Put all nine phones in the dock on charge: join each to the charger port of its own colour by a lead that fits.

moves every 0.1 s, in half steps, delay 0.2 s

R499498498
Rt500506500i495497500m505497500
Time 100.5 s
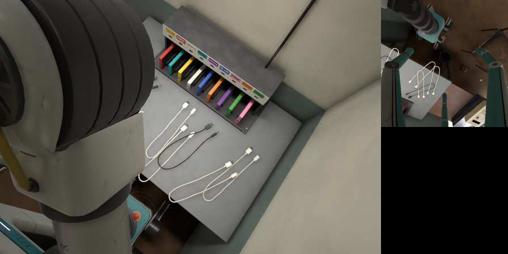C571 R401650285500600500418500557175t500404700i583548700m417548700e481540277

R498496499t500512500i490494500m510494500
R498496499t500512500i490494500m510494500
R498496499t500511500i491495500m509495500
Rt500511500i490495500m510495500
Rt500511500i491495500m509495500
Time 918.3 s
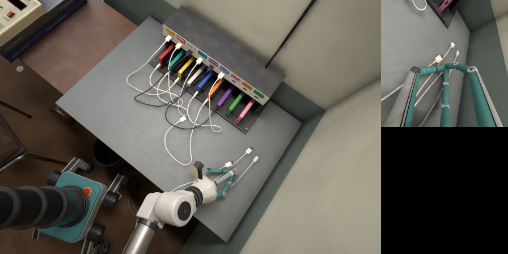C571 R554708279569560540569460439000t500497700i507502700m499505699e451649178

R498474501t500510496i486494494m507491496
R499476502
R498482501
R498488501
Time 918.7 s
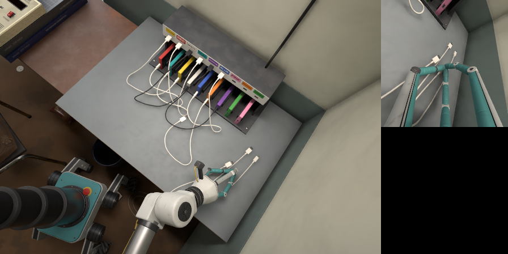C571 R554704279569560540569461439000t500497700i506502700m498505699e452648177

hold
Rt500505498i492497497m502494498
hold
hold
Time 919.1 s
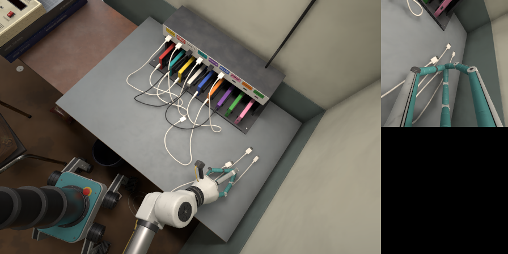C571 R554703279569560540569461439000t500496700i506502700m497505699e452647176

hold
Ri492498497
Rt500505498
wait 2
R491492492502500508500t500504498i494498497m502495498e514476483
R485486484506500515500t500499499i498501498m498497499e521458467
R474476470512498526500t500493499i503504499m493500500e527430444
R466472462516498533500t500492500i504505500m492501501e528410433
R466470462515498531500m495502501e527408436
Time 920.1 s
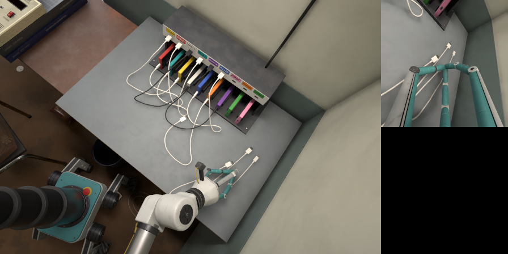C571 R552702277565563542571467438002t500493699i507504699m494504698e454642172

R470476469514498525500i502501501e523420450
R480484483509498516500i501500500e516448470
Rt500501500i500499500
hold
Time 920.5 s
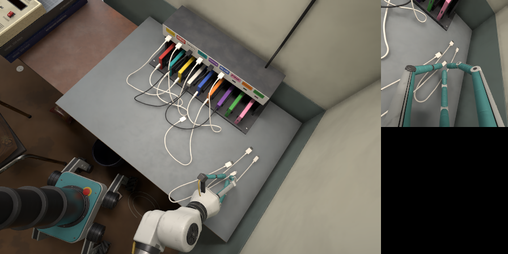C571 R547699272555568548576483437012t500487699i511507700m490506699e457630163

R496496501501500502500
hold
R498498501
hold
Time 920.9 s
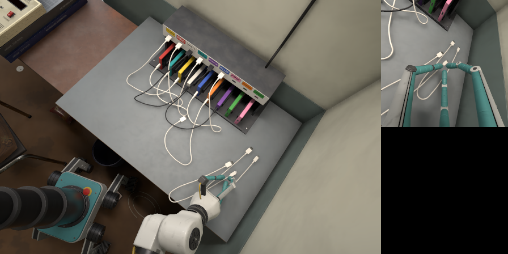C571 R546698272554569549576485437011t500488699i511506700m490506699e457628163

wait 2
R509502508i499499500
R519504513t500504499i494496498m506497498
R531512520t500501500i499499500m501500500
R538518524t500503499i496497498m504498498
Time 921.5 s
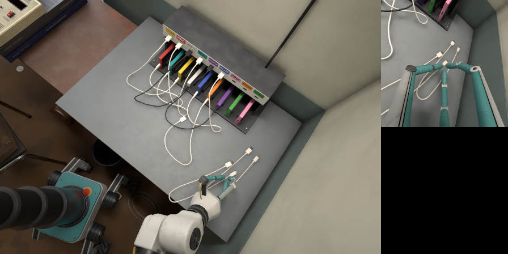C571 R547699272554569549576485437010t500488699i510506700m490506699e458628163

R541528526t500499501i502502501m498501501
R538534522
R525536515i503502501
R514532511
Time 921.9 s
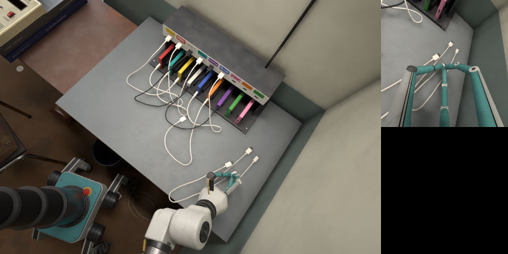C571 R554703276554569549576485437007t500490700i508505699m492505699e463632168

R504524505
R499518502500502500500
hold
R498504501
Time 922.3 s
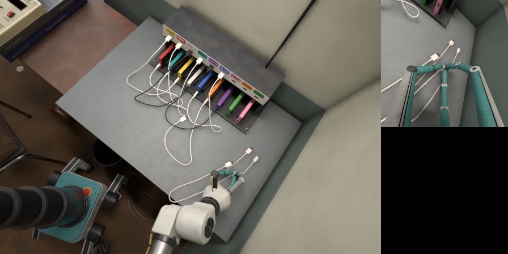C571 R556707277554569549576485437008t500489700i509506699m491505699e464634170

hold
Rt500499500m499500500
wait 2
R499502502495500497500t500495500i502501500m496501500
R499500502493500496500e512498505
R497500505490500495500t500495501m498501500
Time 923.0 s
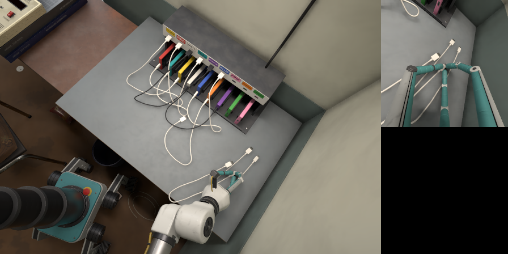C571 R556708277554569549576485437008t500490699i510506699m491506699e463636171

R496500507490500495500t500496501m498501501
hold
R495500506
R497500503t500500501m498500501
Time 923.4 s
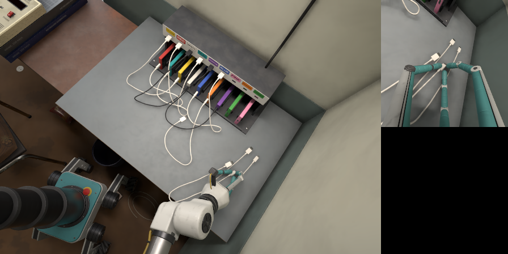C571 R556708278556569545575480437015t500485699i511507699m489507699e464636172

Rt500501500
Rt500502500
Rt500502500
Rt500502500m498499501
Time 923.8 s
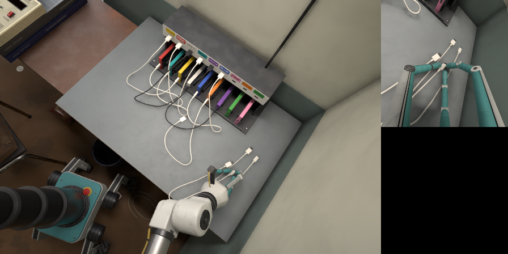C571 R555708278556570545575479438015t500484700i511507699m489508699e464637172

Rm497498501
hold
Rt500501500
hold
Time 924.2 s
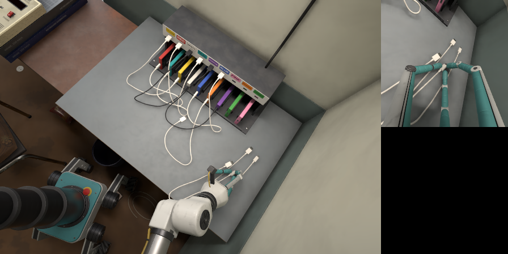C571 R555708278556570545575479438014t500486700i511507699m489508700e464637172

Rm497498500
Rm497497500
Rt500500499
Rm496497501
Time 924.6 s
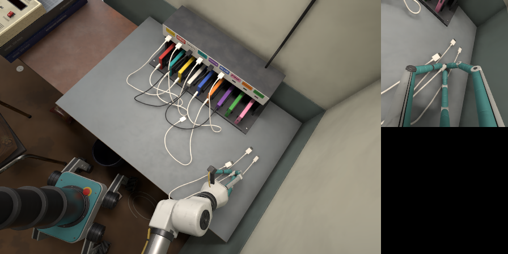C571 R555708278556570545575479438013t500487700i511507699m489508699e464637172

hold
hold
R495498506492500494500t500499501i501501500m495498501
R492498509483500486500i501500500
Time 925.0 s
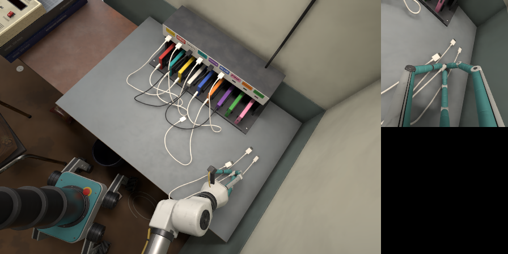C571 R555708278556570545575479438013t500487699i511507699m489507699e464637172

R489498514479500479500
R487498514481502477500t500502500i499499500m500498500
R489500512490502480500t500501500m499498500
R490502507499500484500m500499500
